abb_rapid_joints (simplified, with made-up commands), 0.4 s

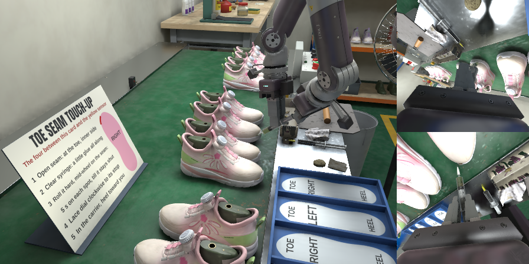R joints -21 48 45 62 25 31 -150, 419 -1 88, -14 18 -97, -52 -85 -8, 16. L joints -4 64 11 124 -51 -51 -1, 364 32 120, 22 -62 -75, 79 57 -23, 0. Torso joints 853. Base. Camera 448 915 512, 19 -87 -46, -98 -21 0
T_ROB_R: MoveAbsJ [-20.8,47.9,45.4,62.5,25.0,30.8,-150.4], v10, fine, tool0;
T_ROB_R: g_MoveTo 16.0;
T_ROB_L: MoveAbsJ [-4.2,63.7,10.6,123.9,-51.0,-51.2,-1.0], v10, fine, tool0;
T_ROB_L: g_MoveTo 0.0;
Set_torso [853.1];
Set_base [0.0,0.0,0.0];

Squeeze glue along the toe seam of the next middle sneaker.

T_ROB_R: MoveAbsJ [-20.9,47.8,45.4,62.6,24.9,30.8,-150.2], v10, fine, tool0;
T_ROB_R: g_MoveTo 0.0;
T_ROB_L: MoveAbsJ [-4.0,63.5,10.7,124.2,-50.9,-51.4,-1.3], v10, fine, tool0;
Set_base [0.1,0.0,0.0];
